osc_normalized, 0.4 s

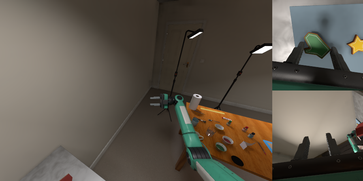R 694 -191 1303, 7 100 -1, -43 3 -90, 40. L 14 836 930, -15 20 -97, 71 70 3, 63. Base. Camera 143 -7 1751, 85 -9 -52, -11 -99 0

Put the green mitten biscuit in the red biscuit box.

[0.000, -0.002, 0.000, 0.000, 0.000, 0.000, 0.27, 0.022, -0.577, 0.198, 0.020, -0.078, -0.466, -0.07, 0.000, 0.000, 0.000]
